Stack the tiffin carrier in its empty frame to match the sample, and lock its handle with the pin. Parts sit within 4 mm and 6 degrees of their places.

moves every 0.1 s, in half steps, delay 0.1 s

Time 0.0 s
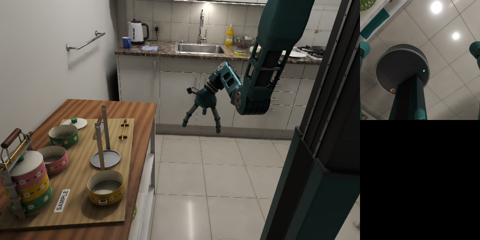C528 R530627482497600509594500535148t500416653i573542653m427542653e559571418

hold
B500500498
B500500492
B500500483
B500500475
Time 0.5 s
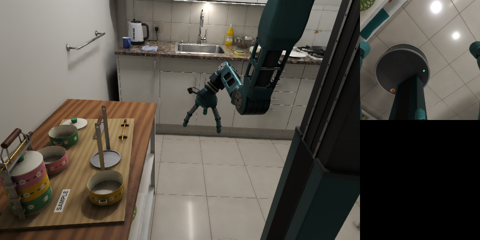C528 R531627483497600509594500533148t500416653i573542653m427542653e559571418

B500500467
R501500502 B500500460
B500500453
B500500446
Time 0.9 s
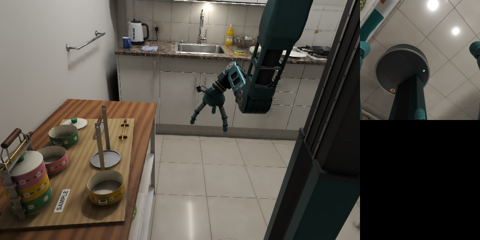C528 R541627488498600509597500523148t500416653i573542653m427542653e561571421

B500500440
R502500499 B500500435
B500500431
B500500425
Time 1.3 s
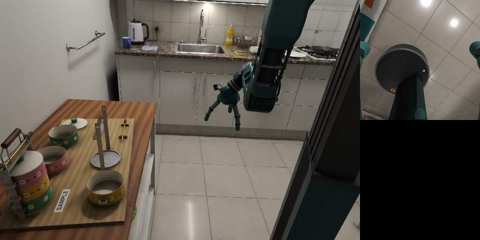C528 R559627494500600509600500505148t500416653i573542653m427542653e566571424

B500500423
B500500420
B500500419
B500500417
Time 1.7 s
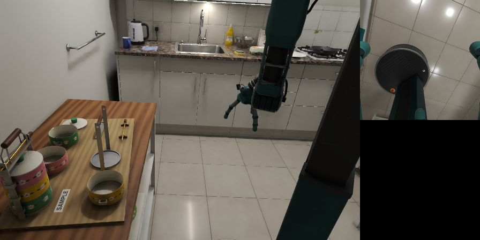C528 R583627496502600509598500481148t500416653i573542653m427542653e573571427

B500500417
B500500418
B500500420
B500500422
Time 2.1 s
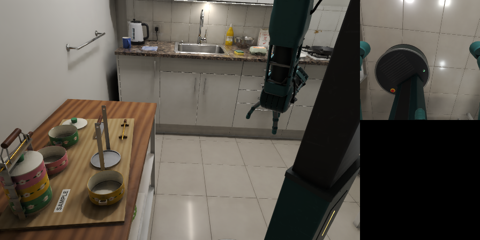C528 R608627493504600508590500457148t500416653i573542653m427542653e581571428

B500500424
B500500428
B500500435
B500500440
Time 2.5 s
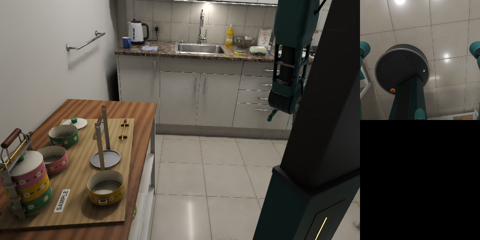C528 R629627484506600507578500438148t500416653i573542653m427542653e588571427

B500500445
B500500452
B500500459
B500500466
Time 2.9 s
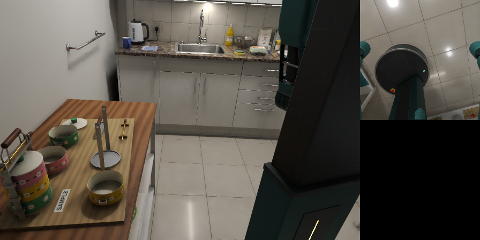C528 R643627476507600506568500426148t500416653i573542653m427542653e594571426

B500500473
R498500501 B500500482
B500500491
B503500497
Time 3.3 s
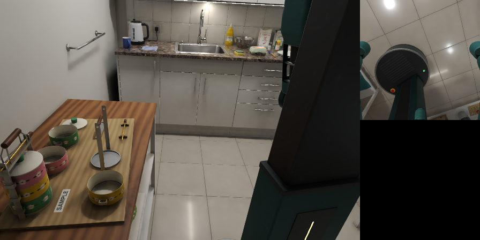C528 R648627471507600506562500422148t500416653i573542653m427542653e596571425

B511500500
B524500501
B537500501
B548500500
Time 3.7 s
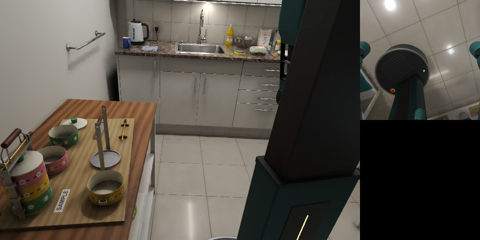C528 R647627477507600506562501421148t500416653i573542653m427542653e595571429

B555500500
B560500500
B562500500
B560500499
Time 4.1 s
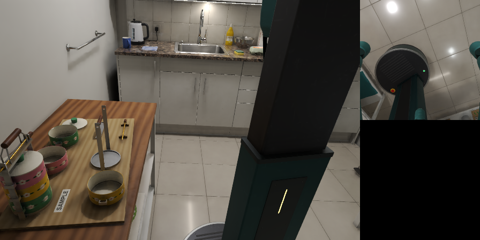C528 R641628502507600506562500421148t500416653i573542653m427542653e590571452

B556500499
B548500500
B537500500
B525500500
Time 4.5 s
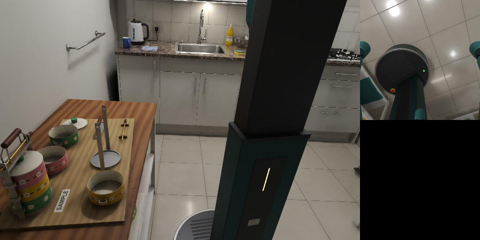C528 R636628525507600505562500421148t500416653i573542653m427542653e585571476

B512500500
B503500504
B500500513
R500498497 B502500524
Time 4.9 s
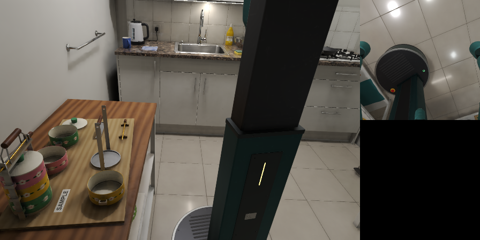C528 R635627529507600506562500422148t500416653i573542653m427542653e583571483

R498500504 B504500535
B505500545
B506500553
R497500500 B508500560
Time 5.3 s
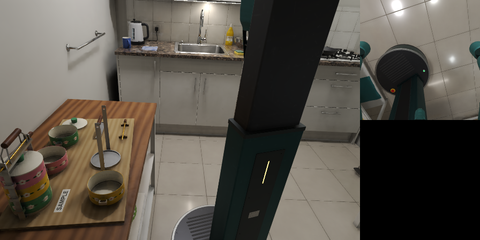C528 R625627539506600506571500429148t500416653i573542653m427542653e580571485

B508501567
B508501572
B509501575
B510501578
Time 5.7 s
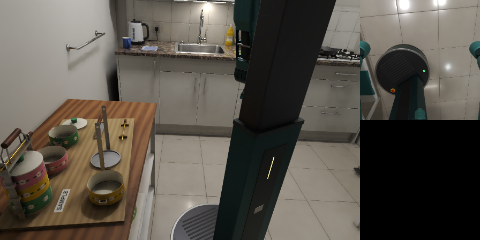C528 R605627551505600508584500446148t500416653i573542653m427542653e572571490

B510501579
R498500501 B510501579
B509501575
B508501571
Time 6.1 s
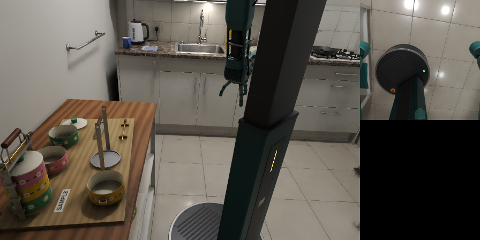C528 R579628562503600509595500467148t500416653i573542653m427542653e562571494

B508501567
B508501561
B507500553
B505500544
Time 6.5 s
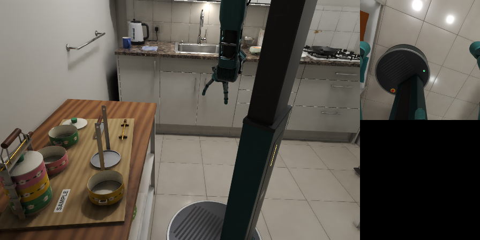C528 R556627565501600509599500486148t500416653i573542653m427542653e552571495

R502500499 B504500535
B503500525
R504498499 B502500515
hold
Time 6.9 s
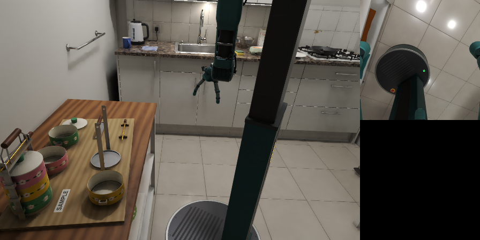C528 R545627565500600509600500496148t500416653i573542653m427542653e547571495

hold
hold
R481490489504496505500t500504500i496498500m504498500 B500500500
R460478475507490512500t500507502i491495503m509495503
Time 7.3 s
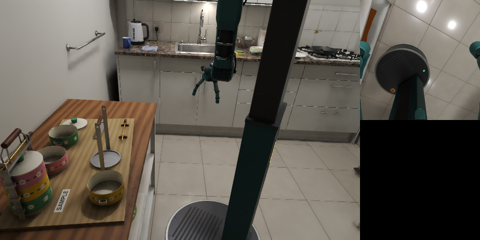C528 R545627565500600510600500497148t500416653i573542653m427542653e547571495

R438470462512486519500t500501500i499499500m501499500
R423462453516482523500t500504501i494497502m506497502
R417458448515480526500t500513502i483490503m517490503
R416458451515480526500t500501500i499500500m501500500
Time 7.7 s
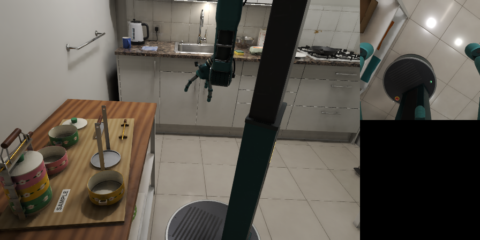C528 R530620556484597518599514509138t500421654i567538654m434538654e544573485

R415458452515480526500t500507501i491495501m509495501
R415458452514478525500t500492497i511506496m489506496
R415458452513478523500
R415458452510480520500t500493498
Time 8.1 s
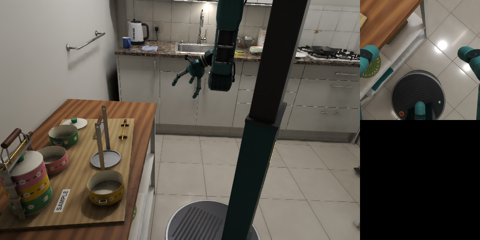C528 R510610546464590525592530527128t500425654i562536655m438536655e542574473

R414458451511480517500
R413458453508480514500
R412456455506482511500
R412456455506482508500
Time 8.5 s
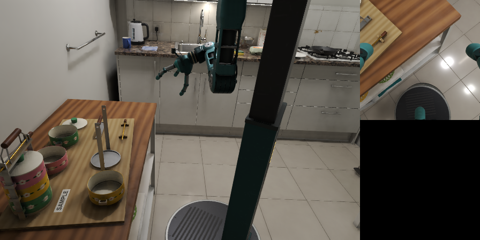C528 R491600536451583525583536542142t500420652i568539652m432539652e543573466

R412456455506480505500
R411456457505480504500
R410456459503482500500
R410456459503482498500
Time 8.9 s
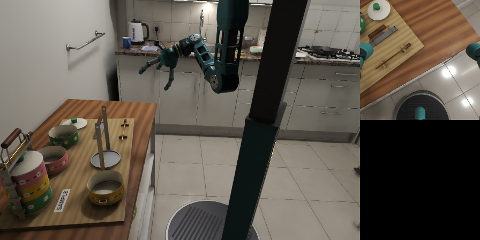C528 R471591526446581521575536555142t500420652i568540652m432540652e545574468

R409454457504482499500
R409456457503482500500
R410456456502482499500
R411454457503482498500
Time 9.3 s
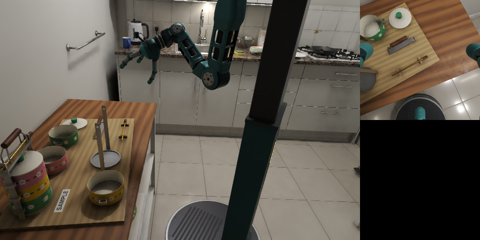C528 R451581516444582516568533566142t500420652i568540652m432540652e538574478

R410454456503482498500
R410456456503482498500
R410456456503482500500
R412456455503482500500
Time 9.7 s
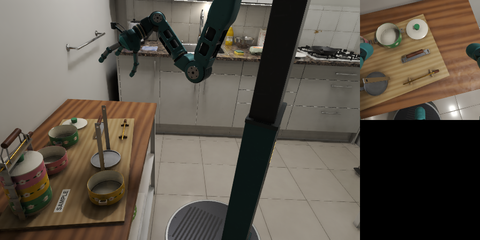C528 R432571506445583511559530575142t500420652i568540652m432540652e521570487

R412456452503482500500
R413456453503484500500
R412456452503484500500
R412456452503482500500
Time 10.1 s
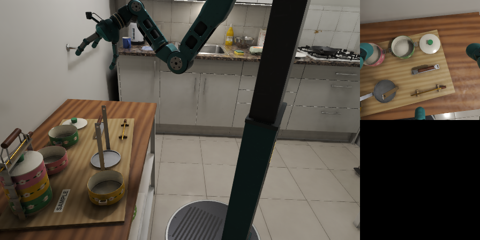C528 R412562496444583506549528583142t500420652i568540652m432540652e502563490

R412456452503482500500
R413456453503482500500
R421460457503484500500
R433466463503486500500
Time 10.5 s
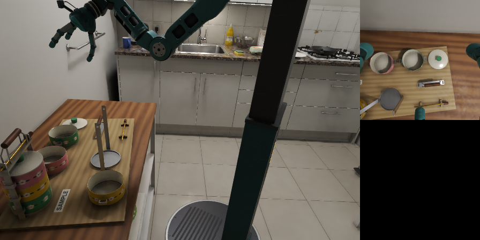C528 R393552485445583500538525589142t500420652i568540652m432540652e484550489

R451474472501490502500
R467482483501494502500
R483490491
hold
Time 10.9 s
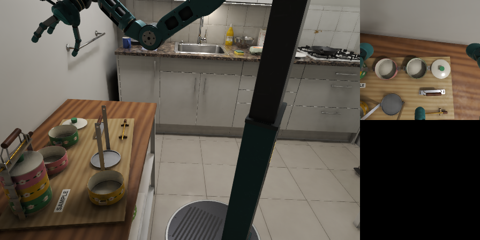C528 R383547480445583498532524592142t500420652i568540652m432540652e475540487

hold
hold
hold
R500504500
R500512500e500512503
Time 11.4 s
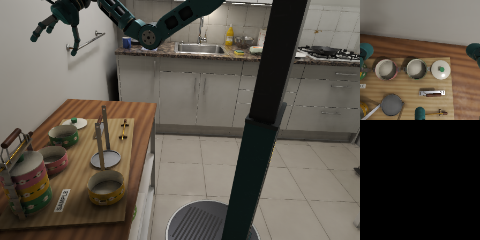C528 R382547480444583498532524592142t500420652i568540652m432540652e474540487

R500522500e498522501
R500528500e498528501
R500534500e500534503
R500542500e501540502
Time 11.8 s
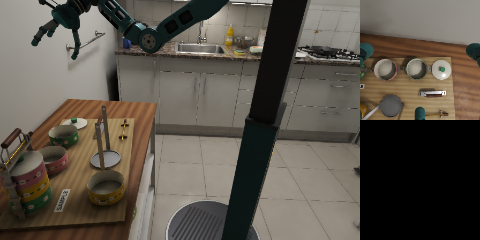C528 R382552480444583498532524592142t500420652i568540652m432540652e474544487

R500548500e503544500
R501548502e503544500
R501544502e501542502
R500542500e501540502
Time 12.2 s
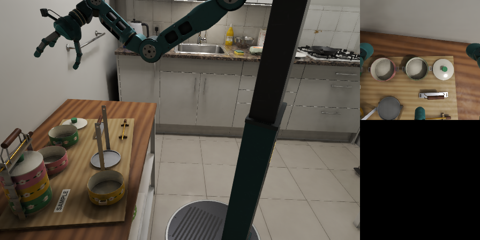C528 R382562480444583498532524592142t500420652i568540652m432540652e475553487

R500538500e500538500
R500536500e498536501
R500538500e498538501
R500538500e498538501
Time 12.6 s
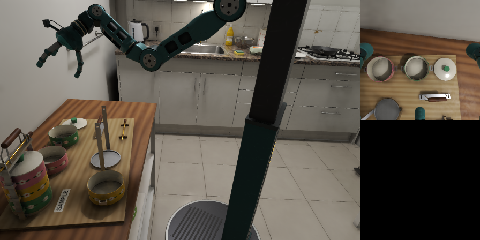C528 R382571480444583498532524592142t500420652i568540652m432540652e475562487

R500540500e500540500
R500538500e500540500
R500538500e498540501
R500540500e498542501
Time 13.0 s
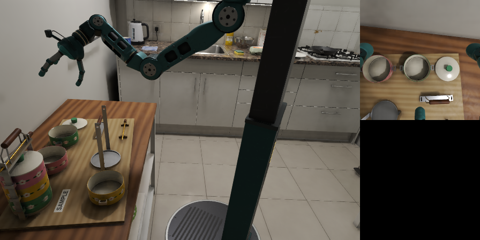C528 R382579480444583498532524592142t500420652i568540652m432540652e475570487

R500544500e501544502
R500542500e501542502
R500542500e501542502
R500540500e500540500
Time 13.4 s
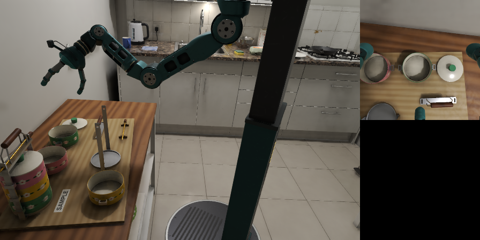C528 R382589480444583498532524592142t500420652i568540652m432540652e475580487

R500538500e500540500
R500540500e500540500
R500542500e501542502
R500542500e501542502
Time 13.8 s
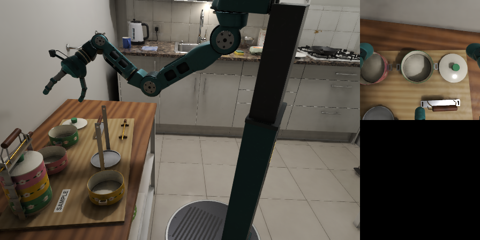C528 R382597480444583498532524592142t500420652i568540652m432540652e475589487

R500540500e500540500
R502538499e500540500
R502540499e500540500
R500540500e501540502
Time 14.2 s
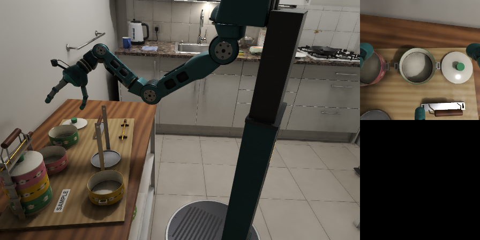C528 R382606480444583498532524592142t500420652i568540652m432540652e475598487

R500540500e500540503
R501540502e500540503
R501538502e498538501
R500534500e498536501
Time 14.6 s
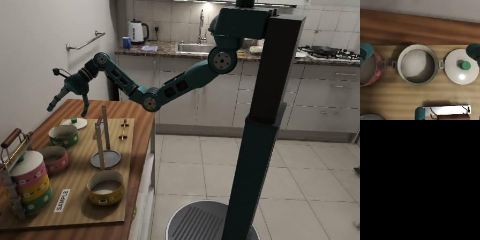C528 R382615480444583498532524592142t500420652i568540652m432540652e475607487

R500528500e496534501
R500522500e496528501
R500514500e498516501
hold
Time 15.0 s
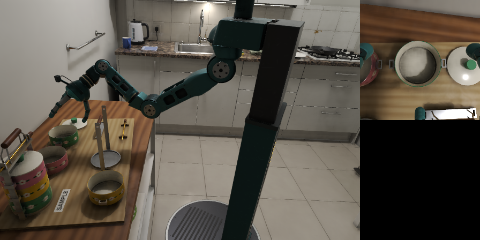C528 R383622480445583498532524592142t500420652i568540652m432540652e474614487

R500500500
hold
hold
R492516499498498491500
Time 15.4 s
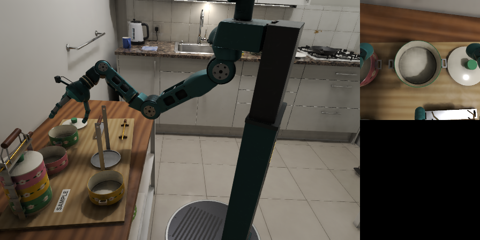C528 R382622480444583498532524592142t500420652i568540652m432540652e474614487

R482532499499498483500
R472542496500498474500
R469552496500498470500
R472556496499498473500
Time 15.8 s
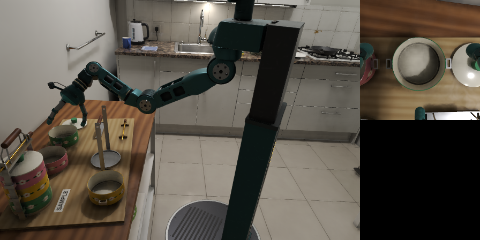C528 R378630479458591496534519592142t500420652i568540652m432540652e470608487

R480556498500500480500
R490546497500500490500
R497538500
R500536500
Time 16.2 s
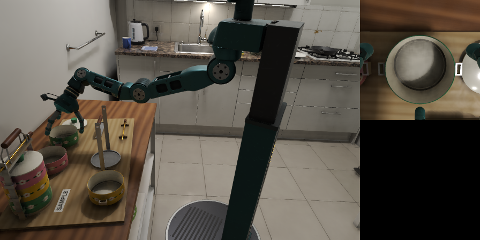C528 R375641479470595496535515592142t500420652i568540652m432540652e464596487

R500536500
R500536500
R500530500
R500518500
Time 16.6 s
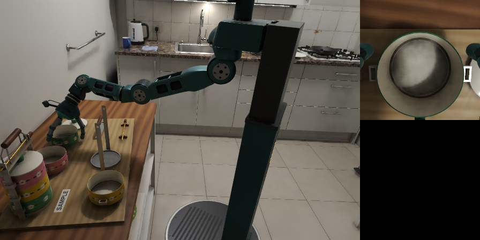C528 R375649479469595496535516592142t500420652i568540652m432540652e464597487

hold
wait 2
Rt500504500i497498500m503498500
Rt500510500i492496500m508496500
Rt500513500i489494500m511494500
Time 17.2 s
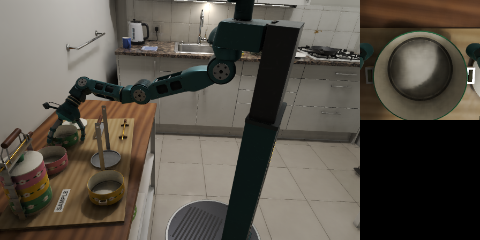C528 R375650479469595496535516592141t500421652i568539652m432539652e464597487

Ri489494500m511494500
Rt500506500i495497500m505497500
Rt500499500i499499500m502499500
Rt500499501i491495501m509495501
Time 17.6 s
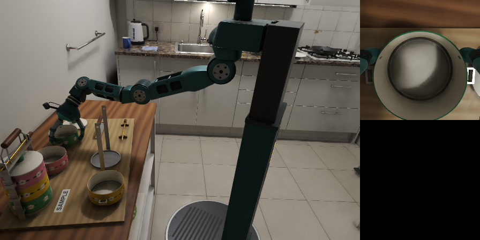C528 R375650479469595496535516592119t500432652i559534652m441534652e464597487

Rt500506502i482490501m518489501
Rt500513502i477486500m523486500
Ri479487500
R500500500m521487500
Ri479487500m521487500
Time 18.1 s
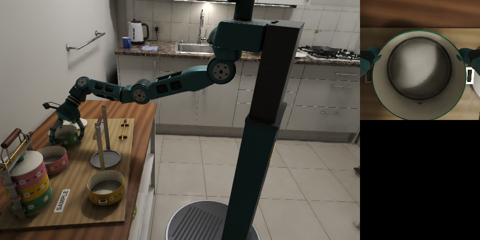C528 R375650479470595496535515592117t500431653i557533652m443533652e464597487

Ri479487500m521487500
Ri480487500m521487500
R500494500i480487500m521487500
R500484500i480487500m521486500e500486500
R500470500i480487500m520486500e500470500
R500458500t500514501i481487500m518487500e500460500
R500450500i481486500m517487500e500460500
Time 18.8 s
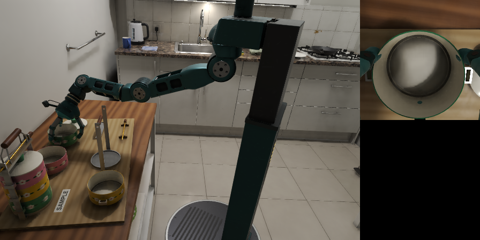C528 R375647479470595496535515592115t500431653i556533653m444532653e464594487

R500446500i481486500m517487500e500462500
R500452500i481486500m517487500e500462500
R503460500i481485500m517487500e500462500
R501460502i482485500m517486500e500460500
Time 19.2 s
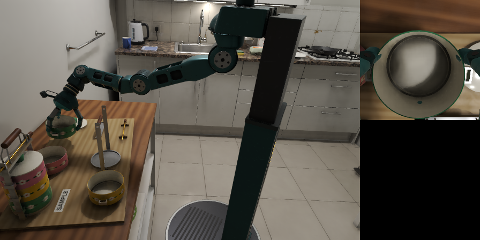C528 R375636479469595496535516592115t500431653i556532653m444532653e464585487

R500460500i482485500m517486500e500460500
R500458500i482484500m517486500e500460500
R500458500i482484500m517486500e500460500
R500460500i482484500m516485500e500462500
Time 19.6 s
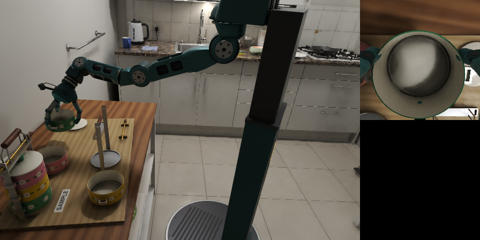C528 R375627479469595496535516592115t500431653i556532653m444532653e464576487

R502462499i482484500m516485500e500464500
R502462499i483483500m516485500e500462500
R500462500i483483500m516485500e500460500
R500458500i483483500m516485500e500460500
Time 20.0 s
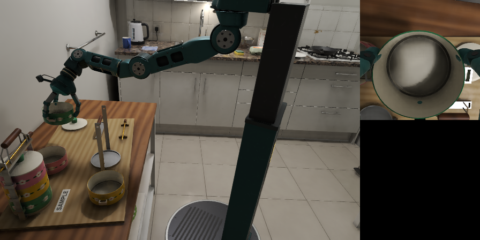C528 R375619479469595496535515592115t500431653i556532653m444532653e464568487

R501458502i483483500m516485500e500460500
R501458502i483483500m515485500e501460502
R501460502i483483500m515484500e500462500
R500466500i484482500m515484500e500462500
